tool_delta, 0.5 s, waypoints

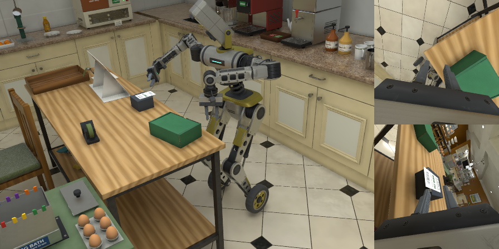R -317 862 2281, -18 22 -96, -26 -95 -17, 32. L 57 819 1614, 0 100 0, -98 0 18, 36. Base. Camera 1781, -4 46 88, 100 8 0

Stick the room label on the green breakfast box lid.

R506472553496500495500 L500500500 B500500500
